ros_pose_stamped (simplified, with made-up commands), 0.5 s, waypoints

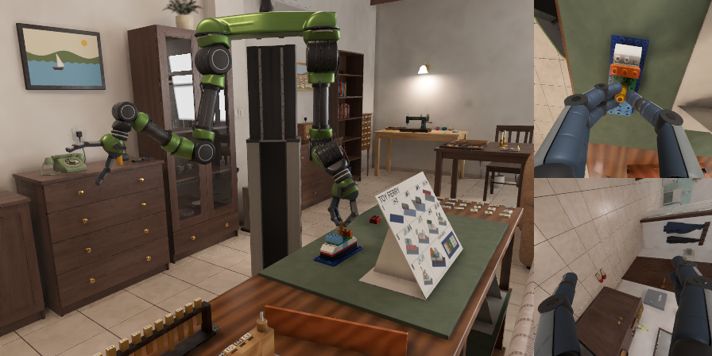R 468 -593 1135, 61 -60 -52, 36 -38 85, 126, tips 0 -75 146, 12 74 147, -12 74 147. L 410 293 928, -6 -6 -100, 53 85 -8, 4, tips 0 11 145, 12 -10 146, -12 -11 147. Base. Camera 1692 222 1350, -97 -14 -20, -14 99 -3
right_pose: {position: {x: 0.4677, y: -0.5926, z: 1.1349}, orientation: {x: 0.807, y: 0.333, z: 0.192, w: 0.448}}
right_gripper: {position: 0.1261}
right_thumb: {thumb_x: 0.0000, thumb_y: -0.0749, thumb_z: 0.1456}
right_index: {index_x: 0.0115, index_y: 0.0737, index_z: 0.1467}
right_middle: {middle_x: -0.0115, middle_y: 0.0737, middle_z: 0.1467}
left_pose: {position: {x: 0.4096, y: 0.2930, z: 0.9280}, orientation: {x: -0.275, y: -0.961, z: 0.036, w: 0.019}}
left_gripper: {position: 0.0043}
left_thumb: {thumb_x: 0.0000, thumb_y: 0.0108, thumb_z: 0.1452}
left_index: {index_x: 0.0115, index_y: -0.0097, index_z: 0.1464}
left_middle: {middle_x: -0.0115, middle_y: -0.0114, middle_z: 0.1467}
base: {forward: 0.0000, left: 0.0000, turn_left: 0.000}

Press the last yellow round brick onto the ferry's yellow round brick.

right_pose: {position: {x: 0.4674, y: -0.5923, z: 1.1352}, orientation: {x: 0.807, y: 0.333, z: 0.192, w: 0.448}}
right_index: {index_x: 0.0115, index_y: 0.0736, index_z: 0.1468}
right_middle: {middle_x: -0.0115, middle_y: 0.0736, middle_z: 0.1468}
left_pose: {position: {x: 0.4134, y: 0.2899, z: 0.9220}, orientation: {x: -0.289, y: -0.957, z: 0.029, w: 0.014}}
left_gripper: {position: 0.0000}
left_thumb: {thumb_x: 0.0000, thumb_y: 0.0023, thumb_z: 0.1423}
left_index: {index_x: 0.0115, index_y: -0.0036, index_z: 0.1439}
left_middle: {middle_x: -0.0115, middle_y: -0.0034, middle_z: 0.1438}
base: {forward: -0.0001, left: -0.0001, turn_left: 0.000}
